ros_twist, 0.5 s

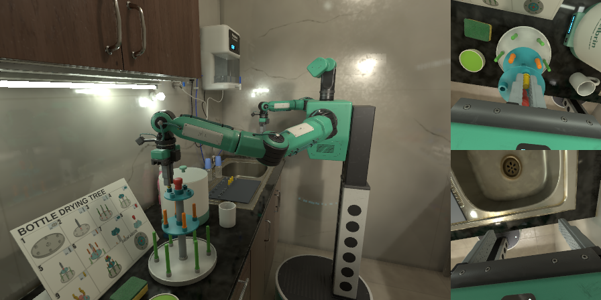R 476 -450 289, 0 0 -100, -1 -100 0, 110. L 577 746 311, 0 0 -100, 0 -100 0, 10. Base. Camera 120 1424 609, 33 -91 -23, -94 -34 -2

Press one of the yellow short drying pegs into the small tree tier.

right_twist: {linear: {x: 0.000, y: -0.002, z: -0.001}, angular: {x: 0.00, y: 0.00, z: 0.00}}
right_gripper: {position: 0.110}
left_twist: {linear: {x: 0.000, y: -0.003, z: -0.035}, angular: {x: 0.00, y: 0.00, z: 0.00}}
left_gripper: {position: 0.000}
cmd_vel: {linear: {x: 0.000, y: 0.000}, angular: {z: 0.000}}
